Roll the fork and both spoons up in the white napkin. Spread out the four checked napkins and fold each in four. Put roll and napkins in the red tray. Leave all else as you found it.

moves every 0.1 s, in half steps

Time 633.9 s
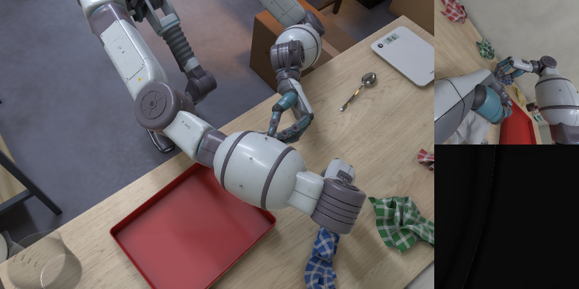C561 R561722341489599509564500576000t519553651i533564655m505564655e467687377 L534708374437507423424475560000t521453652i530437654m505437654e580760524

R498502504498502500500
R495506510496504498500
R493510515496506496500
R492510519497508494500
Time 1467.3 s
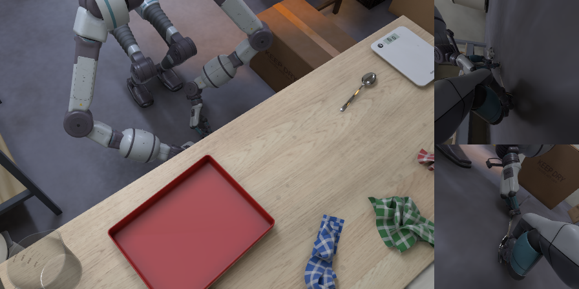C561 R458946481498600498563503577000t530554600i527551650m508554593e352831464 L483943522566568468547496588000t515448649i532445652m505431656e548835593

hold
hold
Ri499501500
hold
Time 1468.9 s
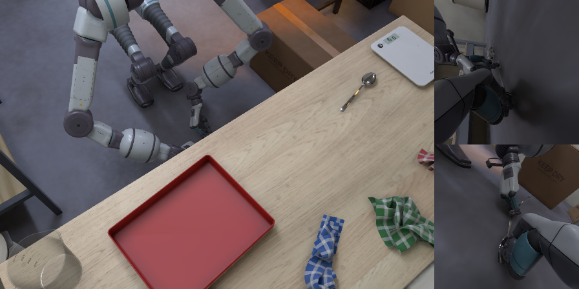C561 R458946481498600498563503577000t530555600i527551650m508554593e352831464 L483943522566568468547496588000t515448649i532445652m505431656e548835593

hold
hold
hold
hold
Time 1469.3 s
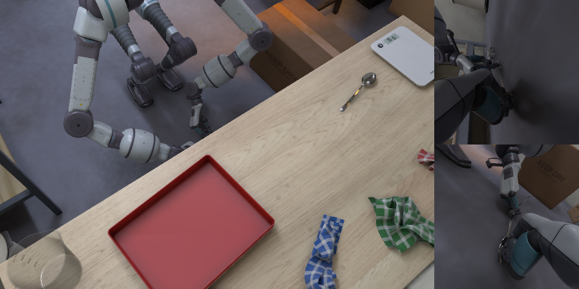C561 R458946481498600498563503577000t530554600i527551650m508554593e352831464 L483943522566568468547496588000t515448649i532445652m505431656e548835593

hold
Ri499500500
hold
hold
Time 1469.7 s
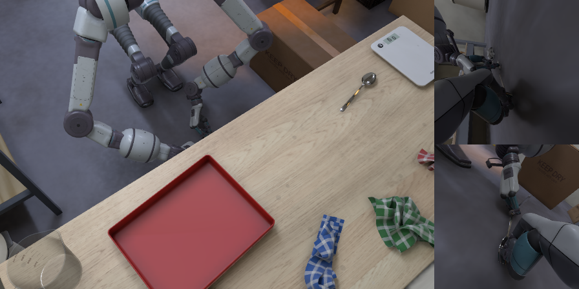C561 R458946481498600498563503577000t530554600i527551650m508554593e352831464 L483943522566568468547496588000t515448649i532445652m505431656e548835593

hold
Ri499501500
hold
hold
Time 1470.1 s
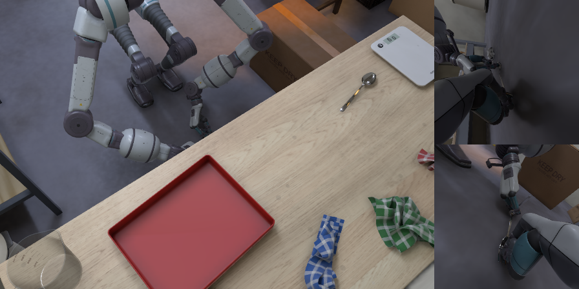C561 R458946481498600498563503577000t530555600i527551650m508554593e352831464 L483943522566568468547496588000t515448649i532445652m505431656e548835593

hold
Ri499500500
hold
Ri500499500
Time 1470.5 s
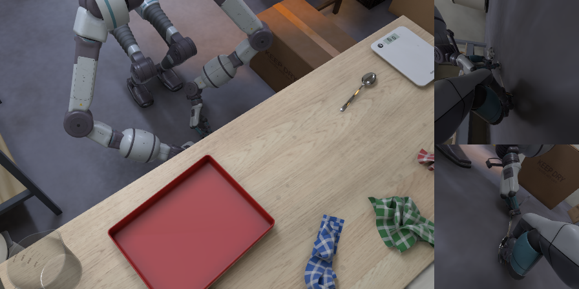C561 R458946481498600498563503577000t530555600i527551650m508554593e352831464 L483943522566568468547496588000t515448649i532445652m505431656e548835593

hold
Ri500499500
hold
hold
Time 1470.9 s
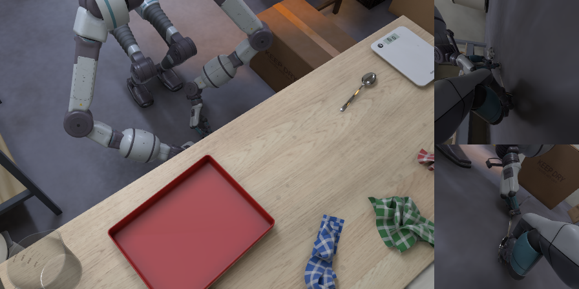C561 R458946481498600498564503577000t530554600i527551650m508554593e352831464 L483943522566568468547496588000t515448649i532445652m505431656e548835593

hold
hold
hold
Ri499500500
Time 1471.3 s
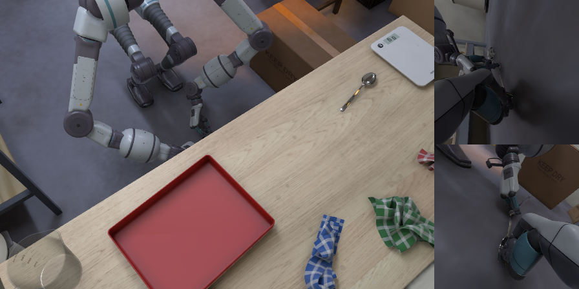C561 R458946481498600498563503577000t530554600i527551650m508554593e352831464 L483943522566568468547496588000t515448649i532445652m505431656e548835593

hold
hold
Ri499501500
hold
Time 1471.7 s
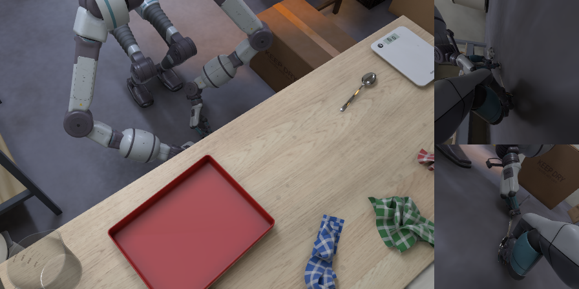C561 R458946481498600498563503577000t530554600i527551650m508554593e352831464 L483943522566568468547496588000t515448649i532445652m505431656e548835593

hold
hold
hold
Ri499500500
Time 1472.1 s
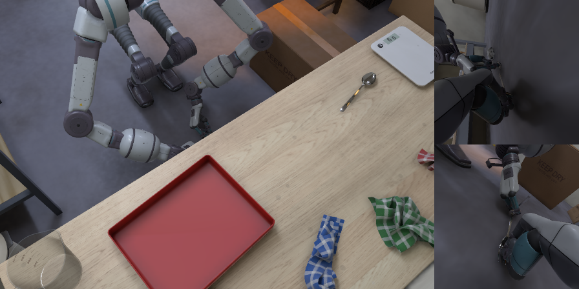C561 R458946481498600498563503577000t530555600i527551650m508554593e352831464 L483943522566568468547496588000t515448649i532445652m505431656e548835593

hold
Li501496502
Ri500499500
hold
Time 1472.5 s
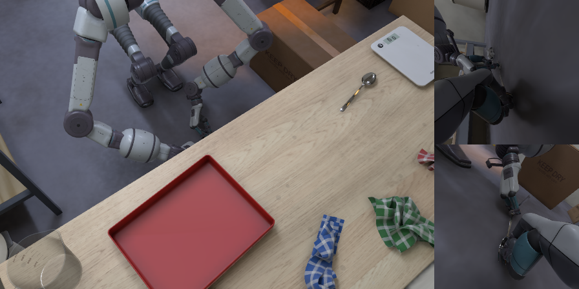C561 R458946481498600498563503577000t530555600i527551650m508554593e352831464 L483943522566568468547496588000t516448649i533442654m505431656e548835593

Lt502492498i500505498m501510496
Lt504480492i498513494m501514494
Lt505472487i498518491m502517492
Lt503482492i495511495m501514494
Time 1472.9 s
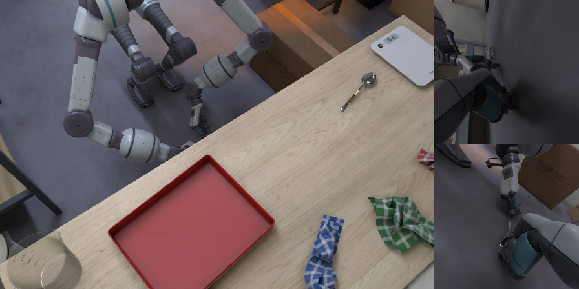C561 R458946481498600498563503577000t530554600i527551650m508554593e352831464 L483943521566568468547496588000t517440647i533448651m505432656e548835593

Lt502491496i500504498m501512495
Lt503498499i506502499m500510496
Ri499500500 Lt503504501i506497501m501507497
Lt500509502i502492503m500506498
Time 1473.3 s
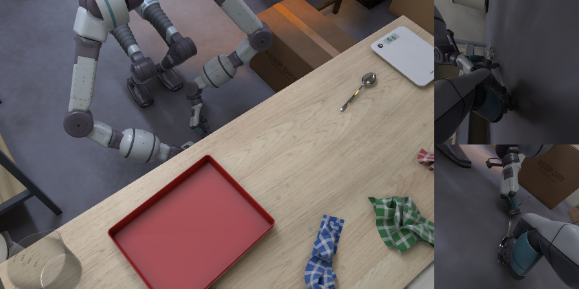C561 R458946481498600498563503577000t530554600i527551650m508554593e352831464 L483943522566568468547496588000t516440647i533448651m505431656e548835593

hold
Ri499501500 Lt500507502
Lt501500501i500500501m501507498
Lt503486496i498509497m501511496
